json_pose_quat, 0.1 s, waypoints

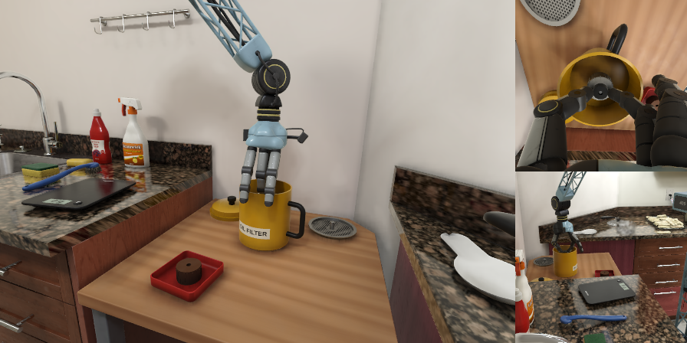R 551 -561 156, -4 1 -100, -96 27 4, 25, tips 0 -26 176, 30 95 176, 0 22 178, -30 95 176. Camera -112 -523 368, 97 -2 -25, -2 -100 3
{"arm": {"position": [0.551, -0.561, 0.156], "rotation": [0.012, 0.602, -0.798, -0.015], "gripper": 0.025, "thumb": [0.000, -0.026, 0.176], "index": [0.030, 0.095, 0.176], "middle": [0.000, 0.022, 0.178], "ring": [-0.030, 0.095, 0.176]}}

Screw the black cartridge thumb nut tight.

{"arm": {"position": [0.550, -0.562, 0.156], "rotation": [0.013, 0.633, -0.774, -0.015], "gripper": 0.027, "thumb": [0.000, -0.027, 0.176], "index": [0.030, 0.096, 0.176]}}
